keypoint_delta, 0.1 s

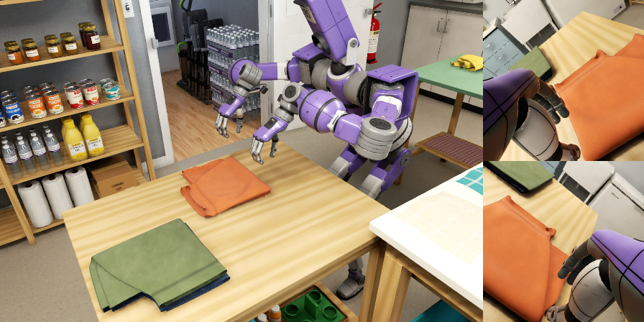R -66 649 1295, -1 100 -1, -81 -1 -59, 40, tips 14 20 124, 21 74 125, 4 74 126, -13 75 122. L 47 648 1108, -2 100 0, 89 2 46, 38, tips 15 -20 124, 21 -74 125, 4 -74 125, -13 -74 121. Base. Camera 1590, -2 51 86, 100 5 0

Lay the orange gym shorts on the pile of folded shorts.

R504524500497503494487497491t500497500i500502500m500502500r500502500 L502524503496503500487497493t500503500i500498500m500497500r500497500
